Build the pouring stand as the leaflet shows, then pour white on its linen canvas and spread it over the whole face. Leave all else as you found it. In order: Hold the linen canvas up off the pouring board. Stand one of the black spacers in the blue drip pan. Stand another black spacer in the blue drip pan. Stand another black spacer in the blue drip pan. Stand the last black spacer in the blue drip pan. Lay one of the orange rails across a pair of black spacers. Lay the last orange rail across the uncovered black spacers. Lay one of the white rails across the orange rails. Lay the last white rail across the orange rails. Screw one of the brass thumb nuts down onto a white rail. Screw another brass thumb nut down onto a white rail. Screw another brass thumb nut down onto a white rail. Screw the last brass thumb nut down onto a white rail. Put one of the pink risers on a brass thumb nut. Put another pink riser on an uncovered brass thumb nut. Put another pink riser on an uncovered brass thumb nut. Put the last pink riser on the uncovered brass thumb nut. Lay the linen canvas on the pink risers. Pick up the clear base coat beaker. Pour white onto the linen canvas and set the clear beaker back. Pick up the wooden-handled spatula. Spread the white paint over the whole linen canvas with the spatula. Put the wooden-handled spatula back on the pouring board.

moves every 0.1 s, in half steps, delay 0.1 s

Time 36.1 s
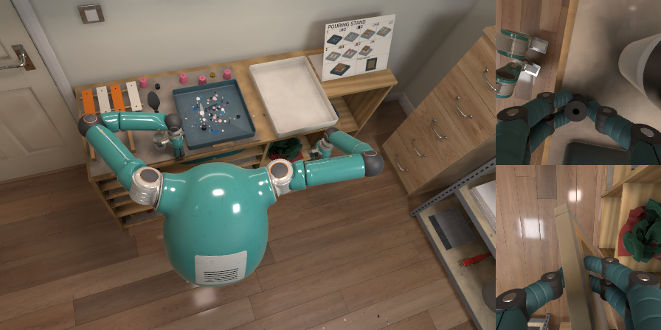C562 R631875453500600500462500592009t500487644i512513646m488512646e643770395 L463862447500600500452500588012t500515645i512486647m488486646e391793429

L509454507t500485494
Ri500480490 L523428521500496500500
L542414538500490500500
L560426550501470502500
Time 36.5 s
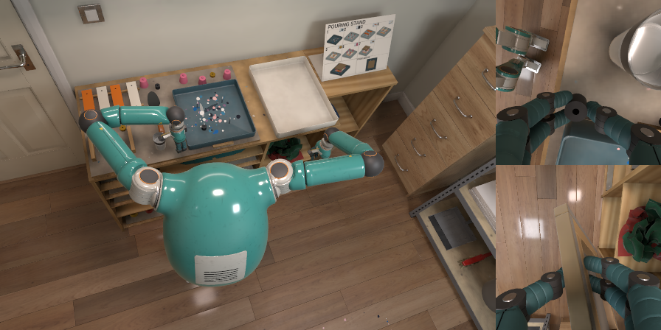C562 R631875453500600500462500592009t500487644i512513646m488512646e643770395 L467850450500600500451500587012t500515645i512486647m488486646e393788431

L573450562501444502500
L585476573500426500500e588486557
L589492577500420500500
L589500577500426500500
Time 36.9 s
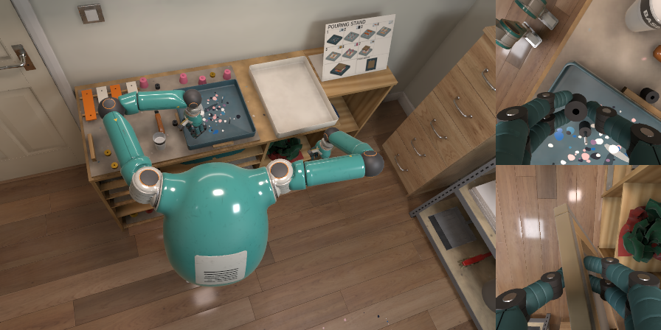C562 R631875453500600500462500592009t500487644i512513645m488512646e643770396 L483841464500600500419500558012t500515645i512486647m488486646e409783442

L585500573502436499500
L567502558502452499500
L545500541502466499500
L522502519502482499500
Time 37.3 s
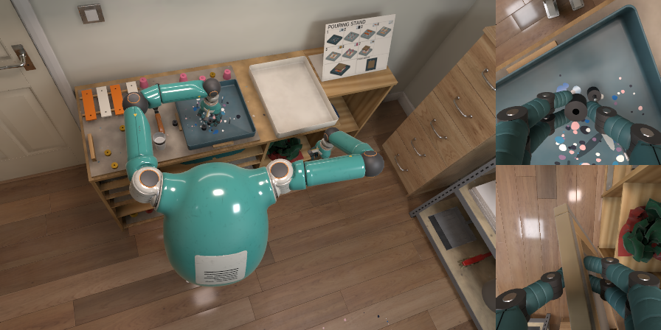C562 R631875453500600500462500592009t500487644i512513645m488512646e643770395 L499841478500600499402500519012t500515645i512486647m488486646e429784450

L507500506
hold
hold
B501500499
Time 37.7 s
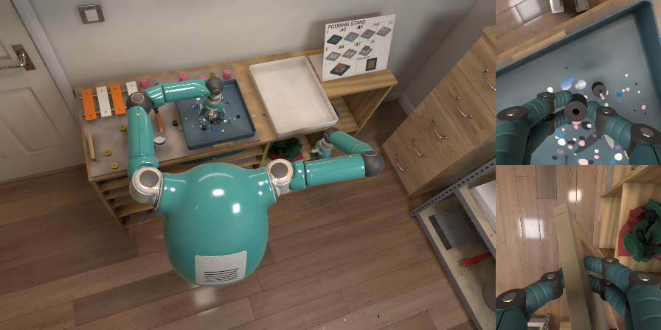C562 R631875453500600500462500592009t500487644i512513645m488512646e643770395 L501841480500600500401500514012t500515645i512486647m488486646e432784451

B509497490
B523491476
B536485462
B541483457
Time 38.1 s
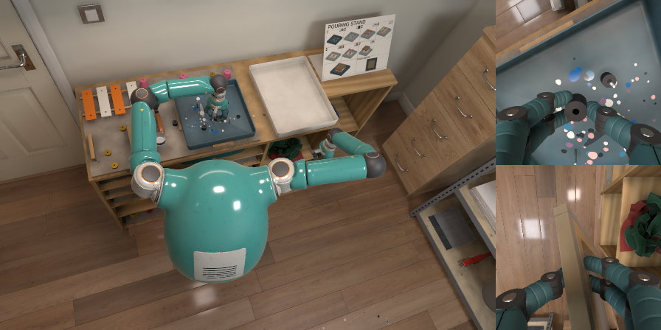C562 R636874452500600501466500594009t500487644i512513645m488512646e645770395 L508840485500600501402500519012t500515645i512486647m488486646e436784457

B538485461
B526490473
hold
hold
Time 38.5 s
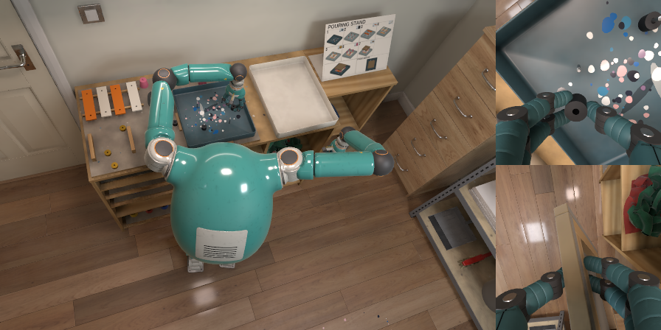C562 R650875455500600500476500597009t500487644i512513645m488512646e653770396 L525842501500600500404500529012t500515645i512486647m488486646e452784481

hold
hold
hold
hold
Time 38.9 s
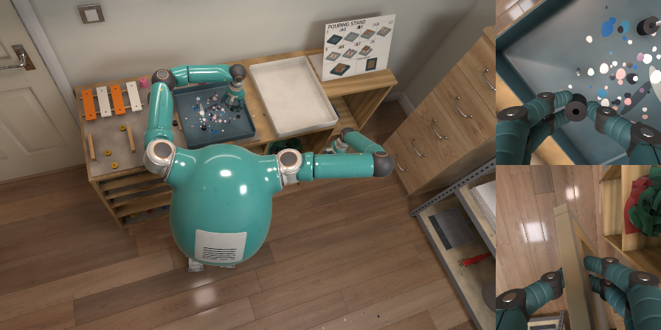C562 R649875454500600500475500597009t500487644i512513645m488512646e653770396 L524841499500600500404500529012t500515645i512486647m488486646e452784481

hold
L499508498
L498520501
L498526501
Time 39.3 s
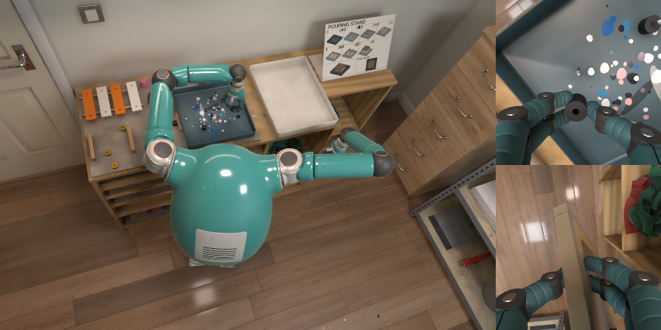C562 R649875454500600500475500597009t500487644i512513645m488512646e653770396 L524842499500600500404500529012t500515645i512486647m488486646e452784481

L500522500
L502512499
L500504500
hold
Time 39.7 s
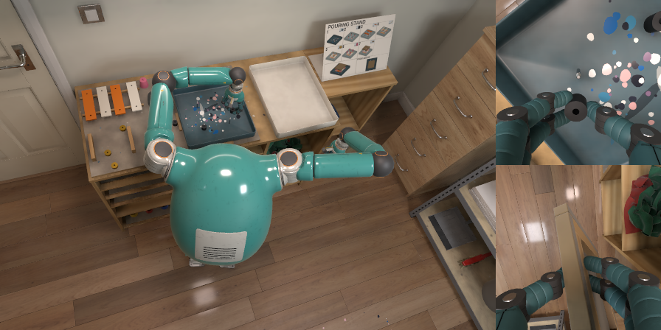C562 R649875454500600500475500597009t500487644i512513645m488512646e653770396 L524846500500600500404500529012t500515645i512486647m488486646e452786481

hold
L495502487
L492504473m500513495
L490506467
L489506472
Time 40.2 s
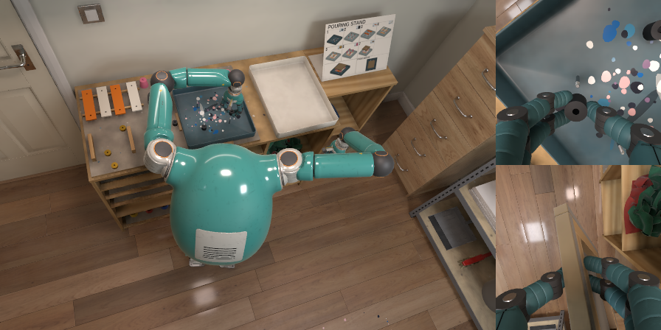C562 R649875454500600500475500597009t500487644i512513645m488512646e653770396 L523847496500600500404500529012t500515645i512486647m488486646e450787481

L493508481
L497510493
L499514498
L500514500
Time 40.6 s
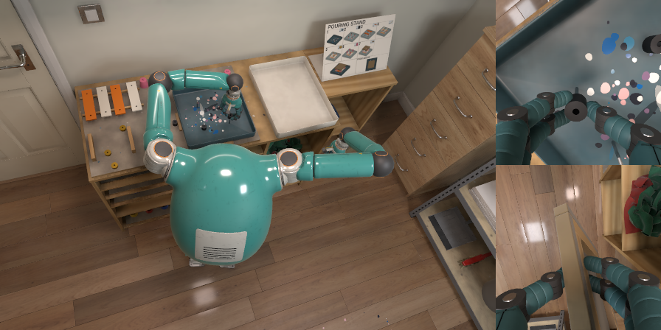C562 R649875454500600500475500597009t500487644i512513645m488512646e653770396 L522849493500600500404500529012t500515645i512486647m488486646e448787481

L500510500
hold
hold
hold
L500514500
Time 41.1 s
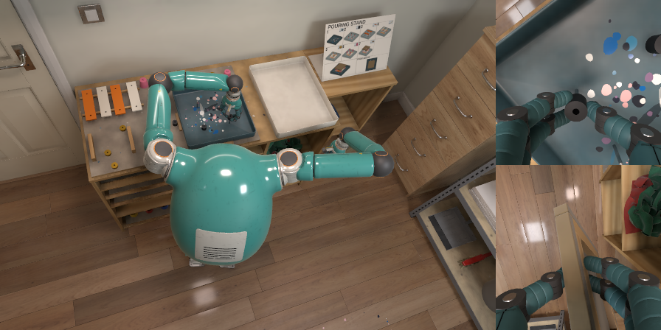C562 R649875454500600500475500597009t500487644i512513645m488512646e653770396 L522850493500600500404500529012t500515645i512486647m488486646e448789481

L500528500
L500538500
L500540500
L499534498
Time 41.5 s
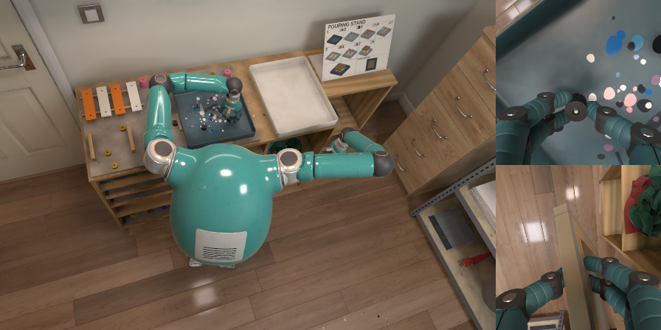C562 R649875454500600500475500597009t500487644i512513645m488512646e653770396 L522855493500600500404500529012t500515645i512486646m488486646e448791481

L499524498
L500512500
hold
hold
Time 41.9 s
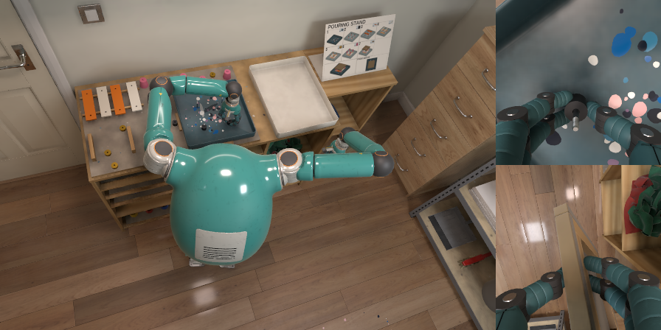C562 R649875454500600500475500597009t500487644i512513645m488512646e653770396 L522861493500600500404500529012t500515645i512486646m488486646e448794481

Lt500489495i500509496m500510496
Lt500496499i500503499m500503499
Lt500501500i500499500m500499500
Lt500502500i500498500m500498500
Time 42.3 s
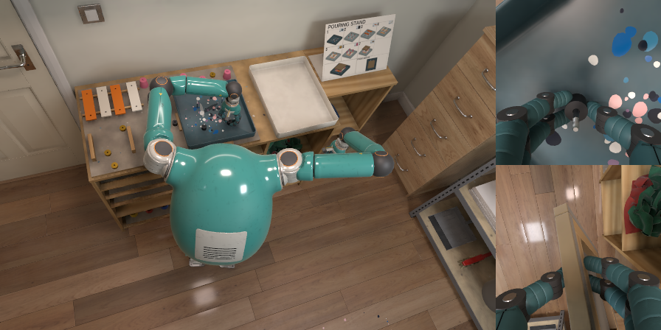C562 R649875454500600500475500597009t500487644i512513645m488512646e653770396 L522861493500600500404500529014t500516645i512485647m488485646e448794481

Lt500503500i500497500m500497500
Lt500504500i500496500m500496500
Lt500505500i500494500m500494500
hold
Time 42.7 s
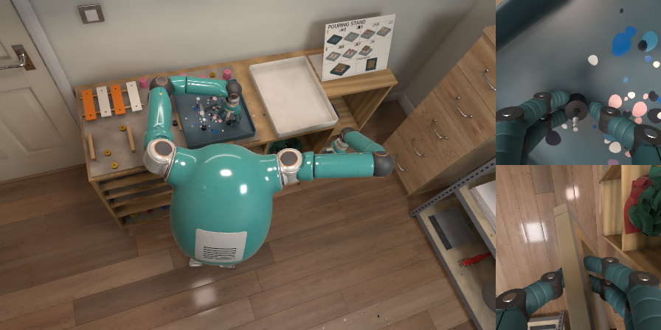C562 R649875454500600500475500597009t500487644i512513645m488512646e653770396 L522861493500600500404500529021t500520646i512481647m488482647e448794481

Li500497500m500497500
Li500499500
L500496500
L500480500500502500500
L497456499500504500500
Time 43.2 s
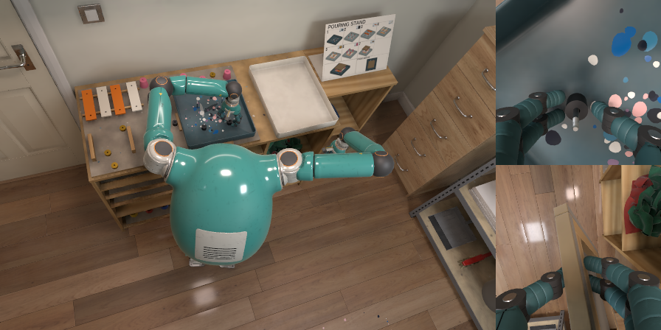C562 R649875454500600500475500597009t500487644i512513645m488512646e653770396 L522860493500600500404500529028t500523645i512478647m488478647e448794481

L487428499500508500500
L469414497500514500500
L433432493500536500500
L402460490500558500500
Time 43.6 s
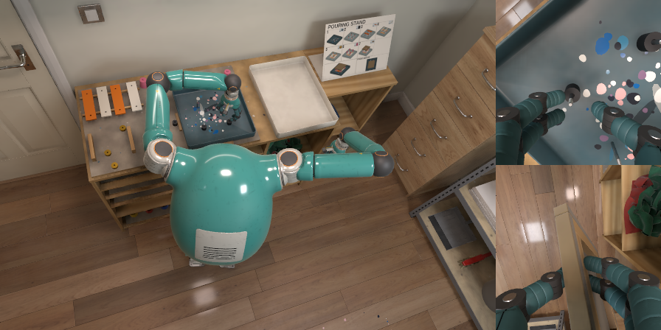C562 R649875454500600500475500597009t500487644i512513645m488512646e653770396 L519847492500600500406500535028t500523645i512478647m488478647e444787480

L384484488498564501500
L380494488498562501500
L379502486498560501500
L380500488500560500500e395488437
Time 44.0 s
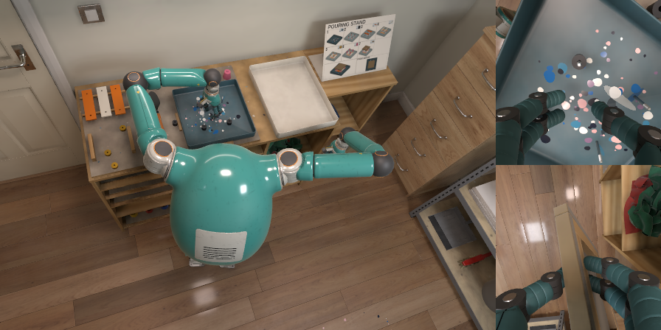C562 R649875454500600500475500597009t500487644i512513645m488512646e653770396 L496841490500600500430500571028t500523645i512478647m488478647e422784473

L380500488501560502500e403486430
L382502487501560502500e411486423
L391516488498558501500e424490424
L411532491498552501500
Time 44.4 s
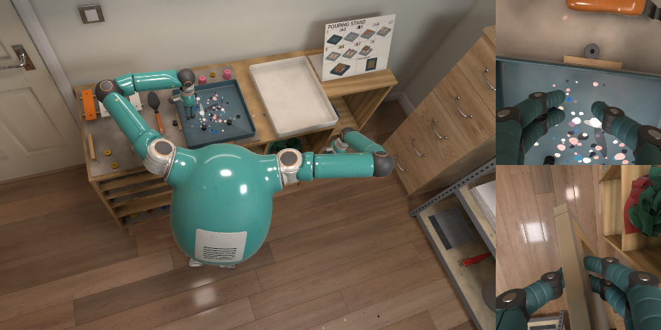C562 R649875454500600500475500597009t500487644i512513645m488512646e653770396 L470842487500600501467499594028t500523645i512478647m488478647e401781458

L447542495498536501500
L480540499500518500500
L498526501
L500510500
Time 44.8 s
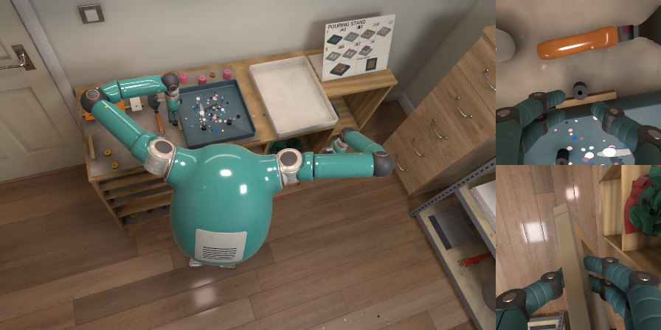C562 R649875454500600500475500597009t500487644i512513645m488512646e653770396 L457849486500600500493500600028t500523645i512478647m488478647e392783449

hold
hold
L501514502
L500524504
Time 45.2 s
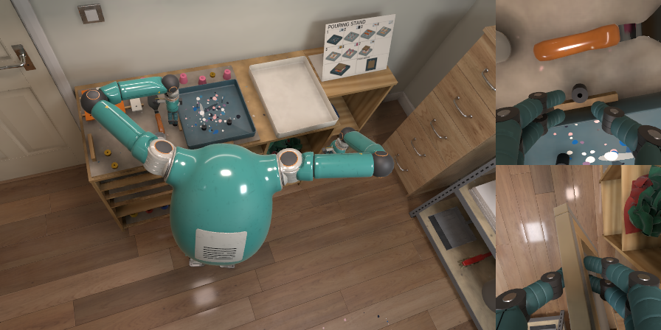C562 R649875454500600500475500597009t500487644i512513645m488512646e653770396 L457850486500600500493500600028t500523645i512478647m488478647e392783449

L499520503
hold
hold
hold
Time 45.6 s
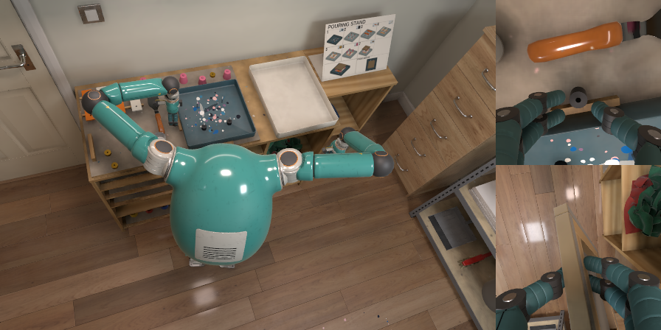C562 R649875454500600500475500597009t500487644i512513645m488512646e653770396 L457854486500600500493500600028t500523645i512478647m488478647e393785450

L501502502
L501506502
L500512500
L500512500
L498512501
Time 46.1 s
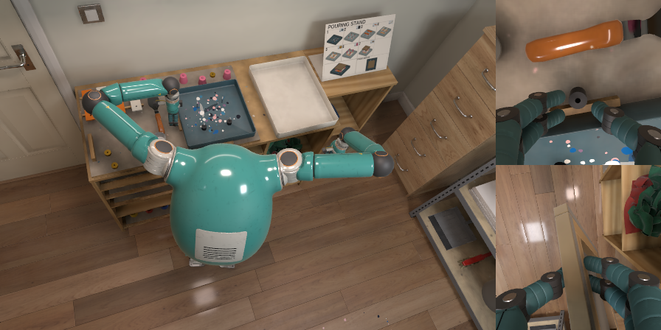C562 R649875454500600500475500597009t500487644i512513645m488512646e653770396 L457855487500600500493500600028t500523645i512478647m488478647e393785450

L498512501
L500512500
L500510500
L500512500
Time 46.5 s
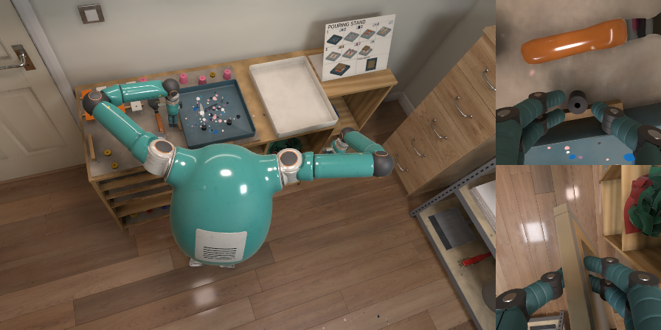C562 R649875454500600500475500597009t500487644i512513645m488512646e653770396 L457858487500600500493500600028t500523645i512478647m488478647e393787450

L500512500
L500512500
L500510500
hold
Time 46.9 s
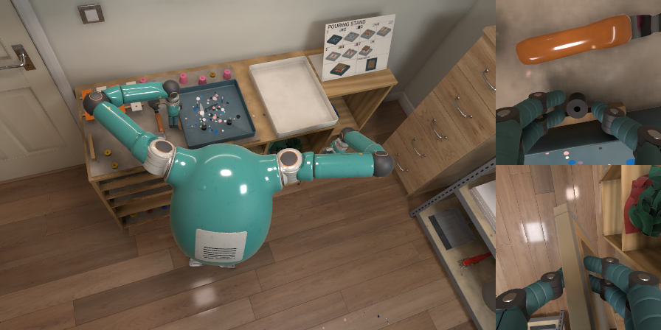C562 R649875454500600500475500597009t500487644i512513645m488512646e653770396 L457860487500600500493500600028t500523645i512478647m488478647e393788450

hold
hold
Ri500481491 Lt500495500i500505500m500505500
hold
Lt500495500i500505500m500505500
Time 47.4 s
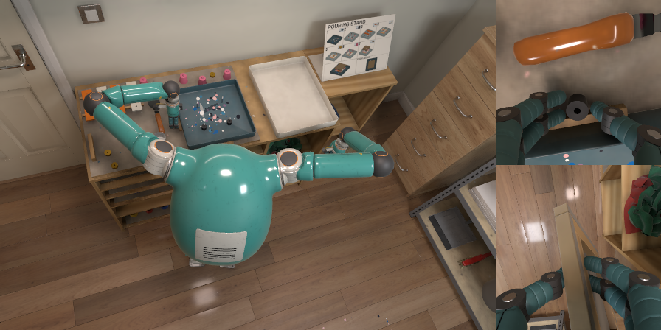C562 R649875454500600500475500597009t500487644i512513645m488512646e653770396 L457861487500600500493500600024t500521645i512480647m488480647e393788450

Lt500495500i500505500m500505500
Lt500495500i500505500m500505500
Lt500501500i500505500m500500499
Lt500498499i500501499m500502499
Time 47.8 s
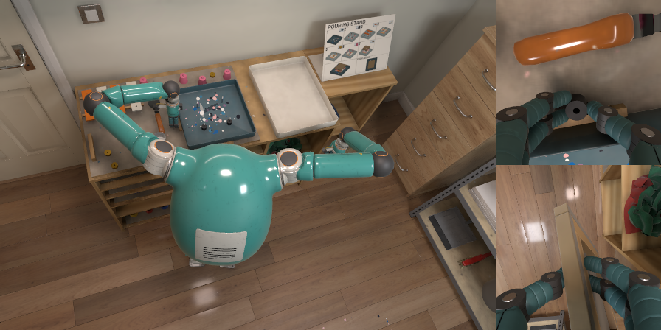C562 R649875454500600500475500597009t500487644i512513645m488512646e653770396 L457861487500600500493500600016t500517646i512485647m488483647e393788450

Lt500492497i500504498m500506498
Lt500485495i500508497m500511497
Lt500482492i500512495m500514495
L500488500500502500500t500484493
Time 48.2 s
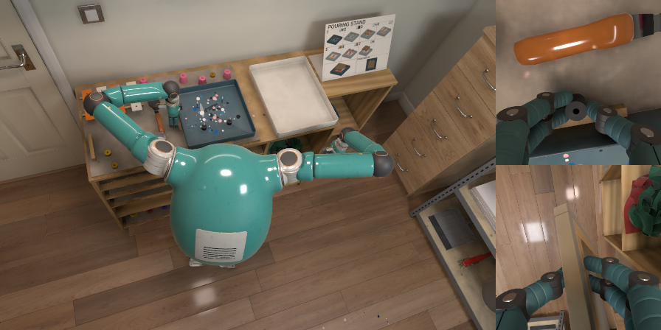C562 R649875454500600500475500597009t500487644i512513645m488512646e653770396 L457861487500600500493500600014t500515645i512486646m488483647e393788450

L500466500500506500500m500515494
L508444505500516500500i500510496m500516494
L525432514500532500500
L551438528500554500500e537480542
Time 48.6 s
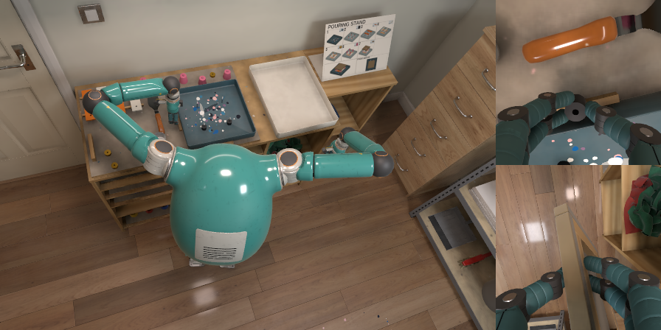C562 R649875454500600500475500597009t500487644i512513645m488512646e653770396 L458853487500600500502500600012t500515645i512488646m488483647e393786450

L578460543500580500500
L597486553500596500500
L607496556500604500500
L607500556500604500500
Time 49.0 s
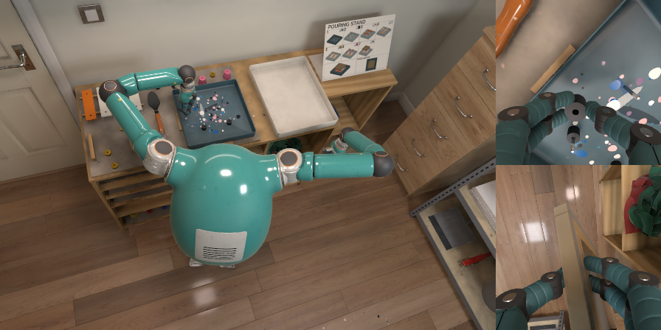C562 R649875454500600500475500597009t500487644i512513645m488512646e653770396 L476845497500600500558500581012t500515645i512488646m488483647e405785463

L604500555502604499500
L599500552502604499500e601504547
L599500552502604499500e602500538
L589500548501592497500
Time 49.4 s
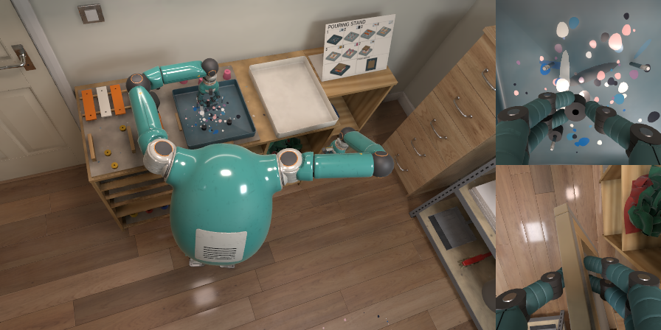C562 R649875454500600500475500597009t500487644i512513645m488512646e653770396 L498845508499600500598501518012t500515645i512488646m488483647e427788476

L567502537499572498500
L541500523502546499500
L519500510502522499500i500509497
hold
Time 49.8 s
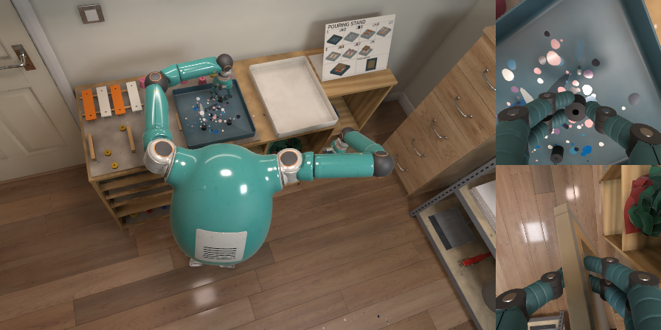C562 R649875454500600500475500597009t500487644i512513645m488512646e653770396 L511845515500600500596500472012t500515645i512488646m488483647e444788480

hold
hold
L503502514
L509504529
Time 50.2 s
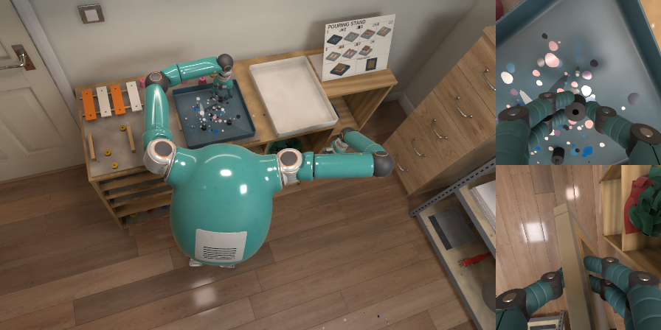C562 R649875454500600500475500597009t500487644i512513645m488512646e653770396 L511845515500600500596500471012t500515645i512488646m488483647e444788480

L512504536
L509506535
L507508523i500506498m500517494
L504510509
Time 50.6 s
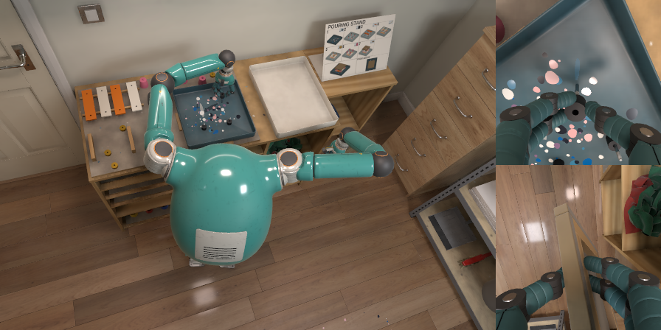C562 R649875454500600500475500597009t500487644i512513645m488512646e653770396 L513847523500600500596500471011t500514645i512490645m488483647e450789481

L501512504
L500514500
hold
hold
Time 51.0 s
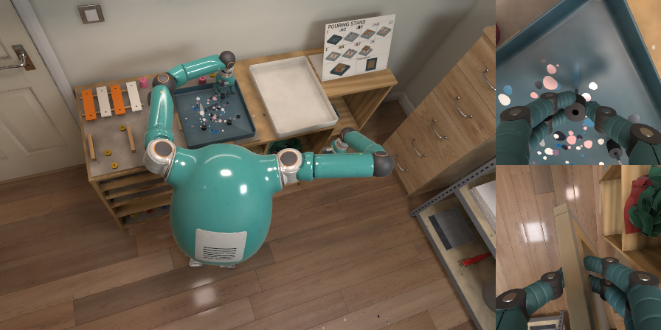C562 R649875454500600500475500597009t500487644i512513645m488512646e653770396 L513849523500600500596500471011t500514645i512489646m488483647e451790481

L498500501
hold
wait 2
L500514500
L500530500
